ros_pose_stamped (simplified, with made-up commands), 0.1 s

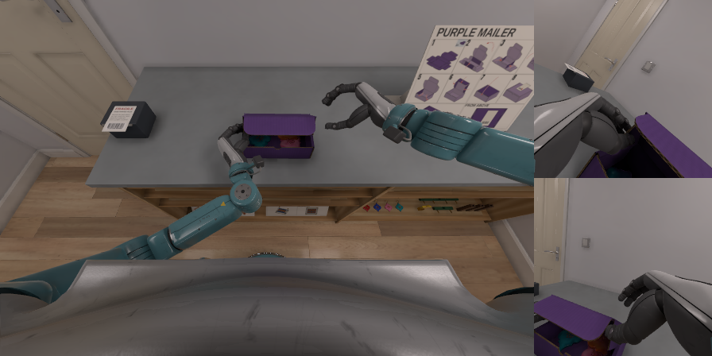R 505 -157 953, 27 67 -69, 92 4 40, 47, tips 15 16 124, 21 78 126, 4 78 125. L 534 73 863, 92 -36 -15, -38 -92 -10, 0, tips 16 -37 124, 22 -51 124, 4 -51 125. Base. Head 0 63. Camera 157 0 1278, 45 0 -89, 0 -100 0
right_pose: {position: {x: 0.5046, y: -0.1567, z: 0.9534}, orientation: {x: -0.584, y: -0.711, z: -0.373, w: 0.116}}
right_gripper: {position: 0.0469}
right_thumb: {thumb_x: 0.0148, thumb_y: 0.0159, thumb_z: 0.1242}
right_index: {index_x: 0.0212, index_y: 0.0777, index_z: 0.1255}
right_middle: {middle_x: 0.0039, middle_y: 0.0778, middle_z: 0.1253}
left_pose: {position: {x: 0.5336, y: 0.0733, z: 0.8632}, orientation: {x: 0.736, y: -0.177, z: 0.648, w: 0.089}}
left_gripper: {position: 0.0000}
left_thumb: {thumb_x: 0.0158, thumb_y: -0.0374, thumb_z: 0.1242}
left_index: {index_x: 0.0219, index_y: -0.0515, index_z: 0.1240}
left_middle: {middle_x: 0.0044, middle_y: -0.0507, middle_z: 0.1252}
base: {forward: 0.0000, left: 0.0000, turn_left: 0.000}
head: {pan: 0.000, tilt: 1.101}

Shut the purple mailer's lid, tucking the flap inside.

right_pose: {position: {x: 0.5069, y: -0.1294, z: 0.9617}, orientation: {x: -0.576, y: -0.752, z: -0.308, w: 0.086}}
right_gripper: {position: 0.0471}
right_thumb: {thumb_x: 0.0150, thumb_y: 0.0156, thumb_z: 0.1242}
left_pose: {position: {x: 0.5335, y: 0.0716, z: 0.8613}, orientation: {x: 0.737, y: -0.180, z: 0.644, w: 0.092}}
left_thumb: {thumb_x: 0.0166, thumb_y: -0.0527, thumb_z: 0.1189}
left_index: {index_x: 0.0204, index_y: -0.0419, index_z: 0.1199}
left_middle: {middle_x: 0.0044, middle_y: -0.0448, middle_z: 0.1215}
